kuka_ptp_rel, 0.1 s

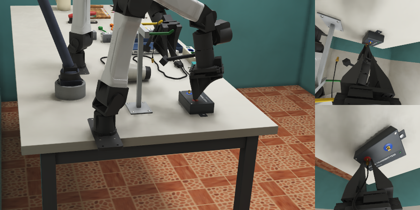R joints 18 13 105 55 99 44, 365 -195 54, 17 -11 -98, 44 90 -2, 20. L joints 41 2 117 14 61 -23, 328 -26 121, 16 -79 -59, 98 21 -1, 23. Camera -180 -1631 634, 26 89 -38, 96 -27 4

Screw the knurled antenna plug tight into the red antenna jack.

R: PTP_REL {A1 0.26, A2 -0.40, A3 0.52, A4 -1.33, A5 -1.89, A6 -10.79}
